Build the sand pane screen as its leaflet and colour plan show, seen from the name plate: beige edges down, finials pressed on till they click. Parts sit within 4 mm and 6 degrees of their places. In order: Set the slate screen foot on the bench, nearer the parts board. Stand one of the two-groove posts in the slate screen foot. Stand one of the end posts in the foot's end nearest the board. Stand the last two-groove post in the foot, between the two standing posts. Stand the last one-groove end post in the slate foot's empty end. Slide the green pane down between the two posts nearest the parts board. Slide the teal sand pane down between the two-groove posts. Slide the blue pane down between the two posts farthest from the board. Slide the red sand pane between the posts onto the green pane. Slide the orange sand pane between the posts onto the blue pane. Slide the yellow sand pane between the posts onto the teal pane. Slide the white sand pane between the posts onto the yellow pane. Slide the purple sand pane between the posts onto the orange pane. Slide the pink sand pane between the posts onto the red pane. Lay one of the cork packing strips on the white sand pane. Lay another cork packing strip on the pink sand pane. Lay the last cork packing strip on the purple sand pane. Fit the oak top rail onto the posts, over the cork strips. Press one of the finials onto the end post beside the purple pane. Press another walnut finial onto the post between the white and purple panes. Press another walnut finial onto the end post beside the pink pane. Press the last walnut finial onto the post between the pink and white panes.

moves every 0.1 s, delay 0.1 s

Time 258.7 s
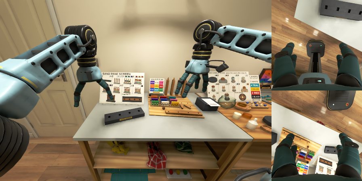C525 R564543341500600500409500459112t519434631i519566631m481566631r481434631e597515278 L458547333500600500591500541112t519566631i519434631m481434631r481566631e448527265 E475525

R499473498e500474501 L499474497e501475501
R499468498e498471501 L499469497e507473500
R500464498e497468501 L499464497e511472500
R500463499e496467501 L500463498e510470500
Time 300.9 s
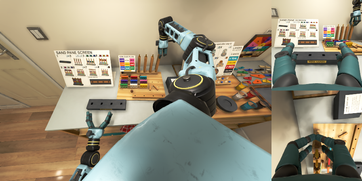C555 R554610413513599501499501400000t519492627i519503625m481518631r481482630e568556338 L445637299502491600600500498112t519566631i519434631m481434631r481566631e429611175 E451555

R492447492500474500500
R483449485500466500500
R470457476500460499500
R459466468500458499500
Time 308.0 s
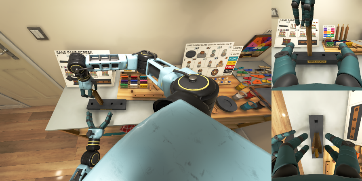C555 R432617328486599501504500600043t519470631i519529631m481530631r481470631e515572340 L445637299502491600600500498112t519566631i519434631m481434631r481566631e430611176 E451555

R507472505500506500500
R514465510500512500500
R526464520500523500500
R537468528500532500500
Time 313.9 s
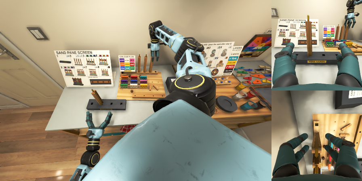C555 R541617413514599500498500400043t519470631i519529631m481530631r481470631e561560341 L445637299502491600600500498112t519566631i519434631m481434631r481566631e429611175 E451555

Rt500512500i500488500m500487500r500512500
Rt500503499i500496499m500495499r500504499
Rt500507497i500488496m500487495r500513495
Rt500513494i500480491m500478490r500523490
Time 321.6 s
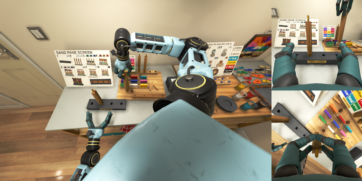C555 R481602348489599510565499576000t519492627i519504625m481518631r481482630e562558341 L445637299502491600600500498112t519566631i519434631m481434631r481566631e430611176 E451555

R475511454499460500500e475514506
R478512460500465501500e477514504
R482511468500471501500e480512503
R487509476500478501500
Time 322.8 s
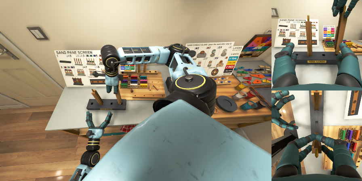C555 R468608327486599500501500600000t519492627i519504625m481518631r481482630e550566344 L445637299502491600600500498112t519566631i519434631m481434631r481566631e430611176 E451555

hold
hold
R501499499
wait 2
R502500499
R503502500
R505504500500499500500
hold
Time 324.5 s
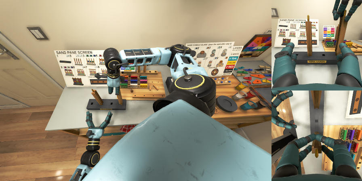C555 R470612327486599500501500600000t519492627i519504625m481518631r481482630e552566343 L445637299502491600600500498112t519566631i519434631m481434631r481566631e430611176 E451555

R500506498
R500507498501500500500
R500507498
R500507498
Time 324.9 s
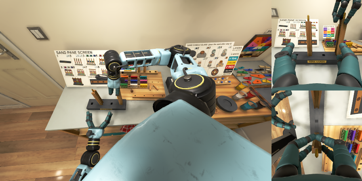C555 R470614327486599500501500600000t519492627i519504625m481518631r481482630e552567343 L445637299502491600600500498112t519566631i519434631m481434631r481566631e430611176 E451555

R501507498
R501505498
hold
hold
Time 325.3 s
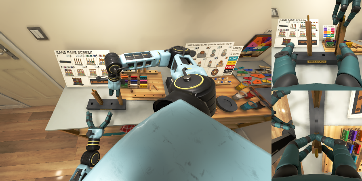C555 R470616327486599501501499600000t519492627i519504625m481518631r481482630e552568343 L445637299502491600600500498112t519566631i519434631m481434631r481566631e430611176 E451555

hold
Rt500502499i500497498m500480491r500520491
R500500499t500492502i500509503m500493497r500507497
Rt500481504i500522505m500508500r500493500
Rt500480504i500525506m500512501r500489501
Rm500513500r500487501
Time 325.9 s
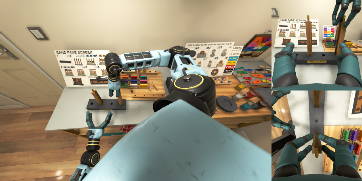C555 R470617327486599501501499600019t519480630i519515629m481521631r481479630e552568343 L445637299502491600600500498112t519566631i519434631m481434631r481566631e430611176 E451555

Ri500510501m500508500r500492500
Rm500503500r500497500
Rt500499500i500502500
R500495499
R501487499
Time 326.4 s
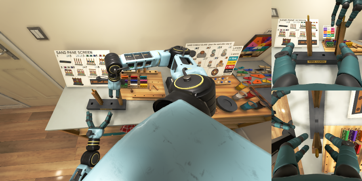C555 R470617327486599501501499600042t519471631i519529631m481531631r481470631e552568343 L445637299502491600600500498112t519566631i519434631m481434631r481566631e430611176 E451555

R501477499
R501468499
R504467503
R508472510
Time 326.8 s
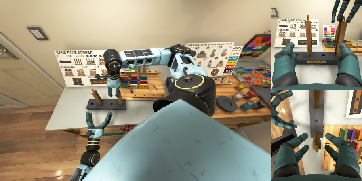C555 R470611327486599501501499600043t519470631i519530631m481530631r481470631e552566343 L445637299502491600600500498112t519566631i519434631m481434631r481566631e430611176 E451555

R517481523500500499500
R526488537500500498500
R535493551500501497500
R542495561500501496500
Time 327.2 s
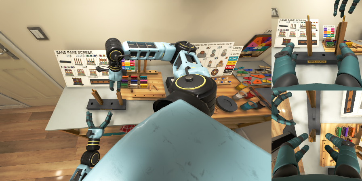C555 R474604333486599501501499600043t519470631i519530631m481530631r481470631e556562343 L445637299502491600600500498112t519566631i519434631m481434631r481566631e430611176 E451555

R546497568500501496500
R548497570500500496500
R548498571500500496500
R548498571501500496500
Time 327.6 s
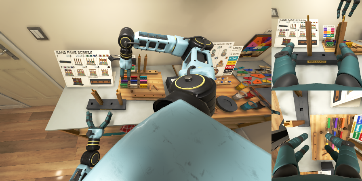C555 R487603353490600500501500600043t519470631i519530631m481530631r481470631e568556339 L445637299502491600600500498112t519566631i519434631m481434631r481566631e430611176 E451555

R549498572501500496500
R549498571501500495500
R549499571501501495500
R549499571501501495500
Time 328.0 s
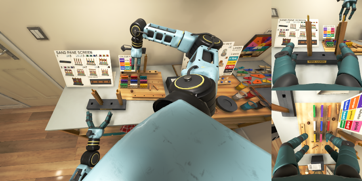C555 R503602376494600499501501600043t519470631i519530631m481530631r481470631e572553337 L445637299502491600600500498112t519566631i519434631m481434631r481566631e430611175 E451555

R547501569
R544503565501500496500
R539506556
R531508545
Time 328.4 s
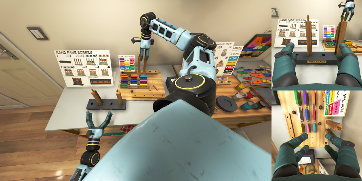C555 R518603398497600499502501600043t519470631i519530631m481530631r481470631e567555339 L445637299502492600600500498112t519566631i519434631m481434631r481566631e429611175 E451555

R523508532
R515507521
R509505512
R505503507
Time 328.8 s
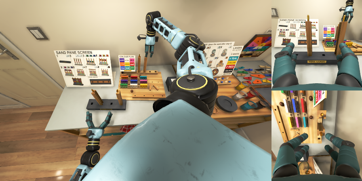C555 R527605411499600498502502600043t519470631i519530631m481530631r481470631e560557342 L445637299502492600600500498112t519566631i519434631m481434631r481566631e430611175 E451555

R503502504
hold
hold
hold
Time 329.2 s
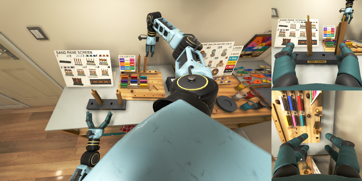C555 R528606413500600499502501600043t519470631i519530631m481530631r481470631e558558343 L445637299502491600600500498112t519566631i519434631m481434631r481566631e430611175 E451555

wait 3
R499503499
R497508499
R497515499
R498519499
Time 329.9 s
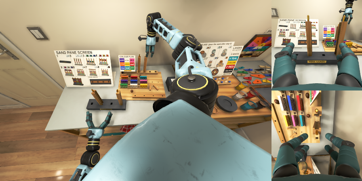C555 R528607413500600500502500600043t519470631i519530631m481530631r481470631e557558343 L445637299502491600600500498112t519566631i519434631m481434631r481566631e429611175 E451555

R500522499
R500521498
R500517498501500500500
R500512498
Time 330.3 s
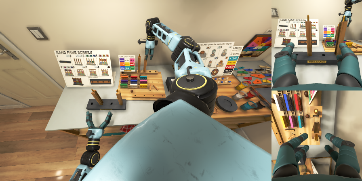C555 R528614414500600499502501600043t519470631i519530631m481530631r481470631e557560343 L445637299502491600600500498112t519566631i519434631m481434631r481566631e430611175 E451555

hold
hold
hold
hold
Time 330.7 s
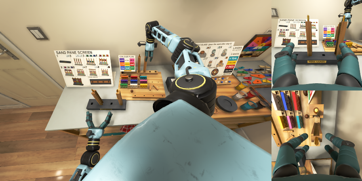C555 R528617414500600500502500600043t519470631i519530631m481530631r481470631e557561342 L445637299502491600600500498112t519566631i519434631m481434631r481566631e430611175 E451555

Rt500506500i500494500m500494500r500506500
Rt500512500i500488500m500488500r500512500
Rt500512500i500488500m500488500r500512500
Rt500505500i500495500m500494500r500505500
Rt500506498i500491497m500491498r500508498
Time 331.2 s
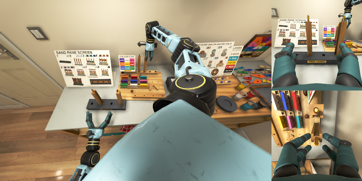C555 R528617414500600500502500600025t519480631i519521631m481522631r481479631e557561342 L445637299502491600600500498112t519566631i519434631m481434631r481566631e430611175 E451555

Rt500512495i500481492m500483493r500517493
Rt500518491i500471486m500474487r500526487
Rt500518492
R500498498t500519493i500470486m500486493r500514493
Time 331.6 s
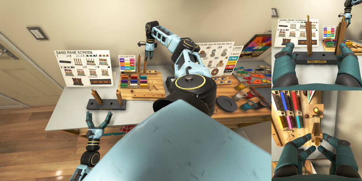C555 R528617414500600500502500600020t519483630i519519631m481506626r481494626e557561342 L445637299502491600600500498112t519566631i519434631m481434631r481566631e430611175 E451555

R500492498t500518493
R500485498
R500475498
R499468496
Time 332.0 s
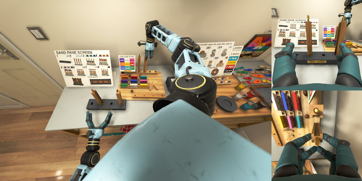C555 R528616414500600500502500600020t519483630i519519631m481505626r481495626e557560342 L445637299502491600600500498112t519566631i519434631m481434631r481566631e429611175 E451555

R493468489
R485471479
R474477465e517491495
R465480453e520490493
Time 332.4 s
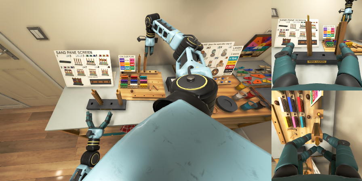C555 R526607411500600501502499600020t519483630i519519631m481505626r481495626e559558342 L445637299502491600600500498112t519566631i519434631m481434631r481566631e429611175 E451555

R458483443
R454484437
R451486434
R450488433
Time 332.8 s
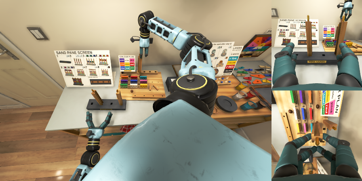C555 R514601396500600502502498600020t519483630i519519631m481505626r481495626e565555340 L445637299502491600600500498112t519566631i519434631m481434631r481566631e429611175 E451555

R450490432
R450492432
R449494432
R449495432
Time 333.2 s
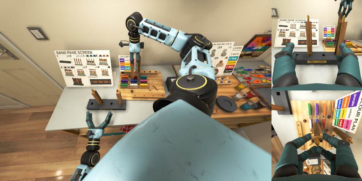C555 R498598376500600502502498600020t519483630i519519631m481505626r481495626e565556340 L445637299502491600600500498112t519566631i519434631m481434631r481566631e430611175 E451555

R449500433
R450506433
R450514434
R452520436
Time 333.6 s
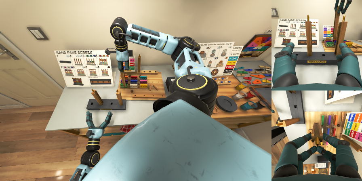C555 R482597356500600501502499600020t519483630i519519631m481505626r481495626e555560343 L445637299502491600600500498112t519566631i519434631m481434631r481566631e430611176 E451555

R455524440
R460524447
R468520456
R476516466
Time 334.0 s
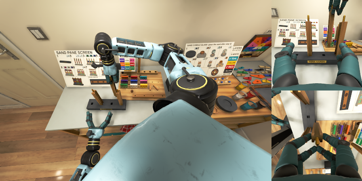C555 R468604337501600501502499600020t519483630i519519631m481505626r481495626e541567345 L445637299502491600600500498112t519566631i519434631m481434631r481566631e430611176 E451555

R483511476
R489508483
R493504489
R496502492
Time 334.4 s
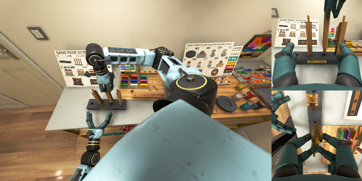C555 R461609329500600501502499600020t519483630i519519631m481505626r481495626e534570344 L445637299502491600600500498112t519566631i519434631m481434631r481566631e430611176 E451555

R498501496
hold
hold
hold
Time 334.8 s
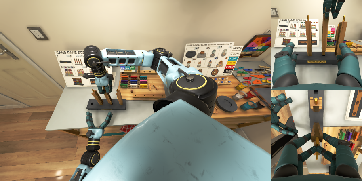C555 R459610327500600500502500600020t519483630i519519631m481505626r481495626e532571343 L445637299502491600600500498112t519566631i519434631m481434631r481566631e430611176 E451555

hold
R501501499
R501504500
R501506500
R501507500
R501506499
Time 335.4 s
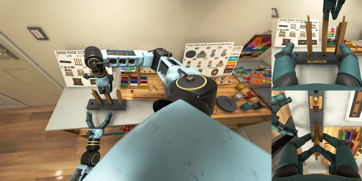C555 R459611327500600500502500600020t519483630i519519631m481505626r481495626e533571343 L445637299502491600600500498112t519566631i519434631m481434631r481566631e430611176 E451555

R501506499
R501506498
R501507498
R501507498
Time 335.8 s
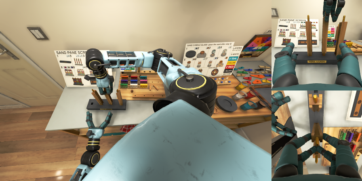C555 R460613327500600500502500600020t519483630i519519631m481505626r481495626e533572343 L445637299502491600600500498112t519566631i519434631m481434631r481566631e430611176 E451555

R501506498
R501506498501500501500
R501506497
R501507497
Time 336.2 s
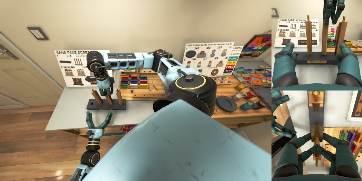C555 R460615327500600500502500600020t519483630i519519631m481505626r481495626e533573343 L445637299502491600600500498112t519566631i519434631m481434631r481566631e430611176 E451555

R501507497501500500500
R501505498
hold
hold
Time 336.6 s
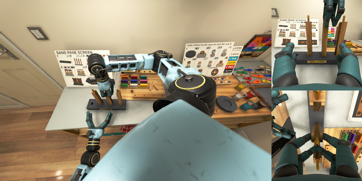C555 R460617326499600502502498600020t519483630i519519631m481505626r481495626e534573343 L445637299502491600600500498112t519566631i519434631m481434631r481566631e430611176 E451555

R500499499
hold
hold
hold
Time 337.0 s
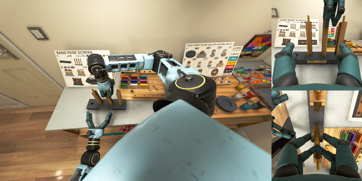C555 R460617326499600502502498600020t519483630i519519631m481505626r481495626e534573343 L445637299502491600600500498112t519566631i519434631m481434631r481566631e430611176 E451555

R501500499
hold
Rt500513495i500478490m500490495r500509495
Rt500504499i500493498m500497499r500503499
Rt500499500i500501500m500501500r500499500
Rt500497500i500503500m500503500r500497500
Rt500495500i500505500m500507501r500493501
Rt500487500i500512500m500517503r500483503
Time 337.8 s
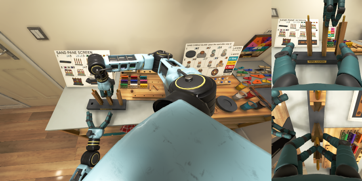C555 R460617326500600502502498600025t519480630i519522631m481508627r481492626e534573343 L445637299502491600600500498112t519566631i519434631m481434631r481566631e430611176 E451555

Rt500490501i500509500m500518504r500482504
Ri500505500m500516503r500484503
Rt500499500
Rm500506501r500494501
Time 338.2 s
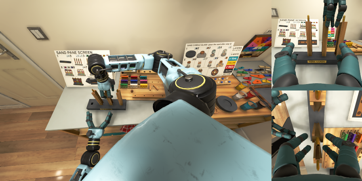C555 R460618326500600502502498600044t519470631i519530631m481526630r481474630e534573343 L445637299502491600600500498112t519566631i519434631m481434631r481566631e430611176 E451555

R501497500
R501491500
R501482500
R500472499
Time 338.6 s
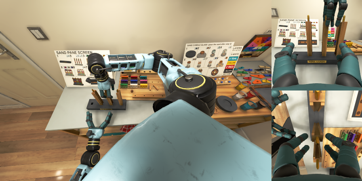C555 R460616327500600502502498600044t519470631i519530631m481530631r481470631e534573343 L445637299502491600600500498112t519566631i519434631m481434631r481566631e430611176 E451555

R501465500e496480506
R504468506e502477507
R510475515500500501500e513481506
R520484529
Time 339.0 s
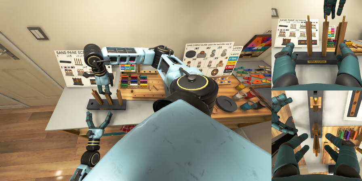C555 R461607328499600502502498600044t519470631i519530631m481530631r481470631e533568344 L445637299502491600600500498112t519566631i519434631m481434631r481566631e430611176 E451555

R529489543500500502500
R538492557500500503500
R543494565500500503500
R546495570500500503500
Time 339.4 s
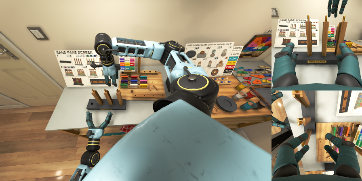C555 R469603341497600501502499600044t519470631i519530631m481530631r481470631e544564345 L445637299502491600600500498112t519566631i519434631m481434631r481566631e430611176 E451555

R548496572500500502500
R548495573500500503500
R548495574
R548495573500500503500
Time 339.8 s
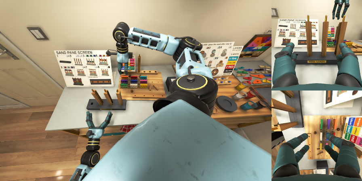C555 R484602364493600500501500600044t519470631i519530631m481530631r481470631e559559343 L445637299502491600600500498112t519566631i519434631m481434631r481566631e430611176 E451555

R548496573501500503500
R548497573501500503500
R547499572501500503500
R545502569
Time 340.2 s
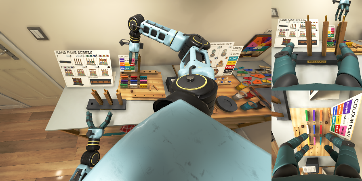C555 R499601388490599499501501600044t519470631i519530631m481530631r481470631e564556341 L445637299502492600600500498112t519566631i519434631m481434631r481566631e429611175 E451555

R541506563501500502500
R533511551
R525514538501500501500
R517513525
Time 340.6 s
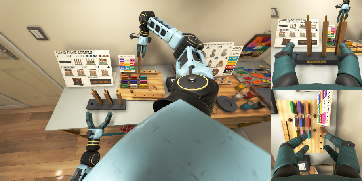C555 R511603407487599499501501600044t519470631i519530631m481530631r481470631e559557342 L445637299502492600600500498112t519566631i519434631m481434631r481566631e430611175 E451555

R511510516
R507506509502501500500
R504504505
R502502502
